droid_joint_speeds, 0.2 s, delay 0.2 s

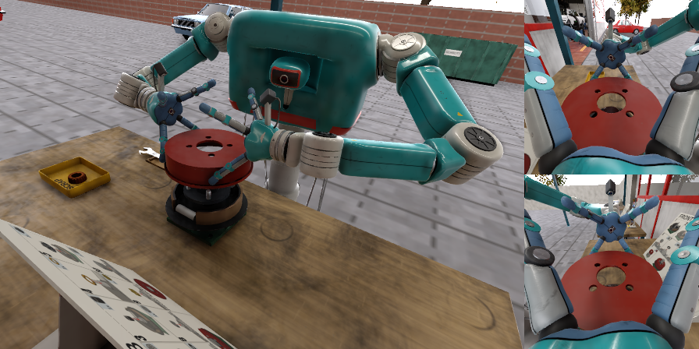R joints 29 48 -31 111 121 -44 74, 423 -93 260, 9 99 -12, 68 -15 -72, 126, tips 0 -104 101, 104 0 100, 0 105 98, -105 0 99. L joints 53 43 -57 98 -37 37 -123, 429 -11 262, -10 -99 -11, -71 -1 71, 126, tips 0 105 99, 103 0 101, 0 -105 98, -105 0 99. Torso joints 492. Base. Camera 872 271 488, -78 -33 -53, -44 89 9

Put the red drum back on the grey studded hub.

[-0.05, -0.04, -0.02, -0.07, 0.00, -0.05, -0.11, 0.00, 0.000, 0.000, 0.000, 0.000, 0.000, 0.000, 0.000, 0.000, 0.000, 0.000, 0.000, 0.000, -0.08, -0.07, 0.00, -0.08, -0.02, 0.04, -0.09, 0.00, 0.000, 0.000, 0.000, 0.000, 0.000, 0.000, 0.000, 0.000, 0.000, 0.000, 0.000, 0.000, 0.000, 0.000, 0.000, 0.00]
